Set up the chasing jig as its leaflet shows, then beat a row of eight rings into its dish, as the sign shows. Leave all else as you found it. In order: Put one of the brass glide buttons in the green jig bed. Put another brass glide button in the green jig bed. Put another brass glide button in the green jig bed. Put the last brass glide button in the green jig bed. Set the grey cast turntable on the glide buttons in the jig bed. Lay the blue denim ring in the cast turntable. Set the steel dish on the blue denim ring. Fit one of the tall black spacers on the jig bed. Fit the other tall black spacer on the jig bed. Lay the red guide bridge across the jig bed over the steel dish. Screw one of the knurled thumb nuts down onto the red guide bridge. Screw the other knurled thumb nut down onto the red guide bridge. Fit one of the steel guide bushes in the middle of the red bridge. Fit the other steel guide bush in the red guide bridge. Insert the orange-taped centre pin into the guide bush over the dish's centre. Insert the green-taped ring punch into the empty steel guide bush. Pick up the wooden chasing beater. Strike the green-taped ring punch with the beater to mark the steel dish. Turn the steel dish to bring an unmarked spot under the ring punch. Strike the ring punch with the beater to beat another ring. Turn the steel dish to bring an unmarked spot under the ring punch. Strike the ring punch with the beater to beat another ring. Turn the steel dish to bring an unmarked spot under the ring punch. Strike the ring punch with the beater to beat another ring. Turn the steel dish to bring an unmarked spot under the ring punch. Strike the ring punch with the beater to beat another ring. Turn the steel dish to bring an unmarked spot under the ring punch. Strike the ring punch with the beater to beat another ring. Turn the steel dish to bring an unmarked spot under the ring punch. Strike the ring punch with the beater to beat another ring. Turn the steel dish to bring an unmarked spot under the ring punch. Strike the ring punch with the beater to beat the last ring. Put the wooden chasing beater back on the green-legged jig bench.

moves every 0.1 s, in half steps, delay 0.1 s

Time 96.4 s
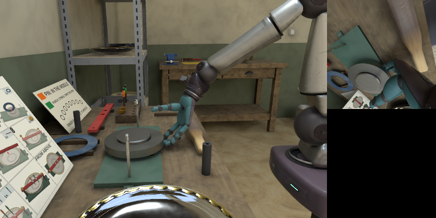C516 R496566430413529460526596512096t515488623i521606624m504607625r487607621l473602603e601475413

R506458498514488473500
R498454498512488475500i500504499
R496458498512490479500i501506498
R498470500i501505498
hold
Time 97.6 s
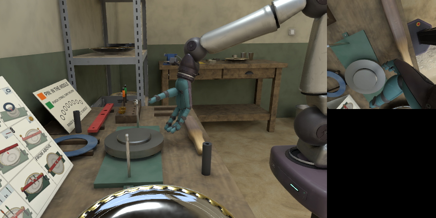C516 R497557429425549457543587525096t515488623i521606624m504606625r487607621l473603603e602474412

hold
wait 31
Rm500499500
Ri498500500m500485500r500491502l499500500
Ri496500500m500453485r500467497l501480506
Ri495500500m501446465r502440474l505450498
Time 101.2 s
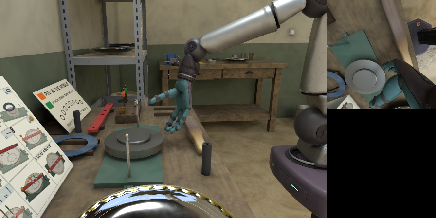C516 R497557429425549457543587525096t515488623i520606624m504595625r487601622l472602604e602474412

Rm502460454r503446449l507439470
Rm502484465r505471454l505461452
hold
Rr500500491l501500486
Rm500499499r500500495l501501496
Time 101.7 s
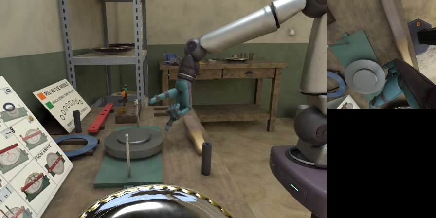C516 R497557429425549457543587525071t515488623i516604624m506544575r490540571l478538563e602474412

Rr500501497l500501497
Rr500500498
Rl500500499
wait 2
R502488500t500515502i499491501
R500476500500498500500t500517502i499488501
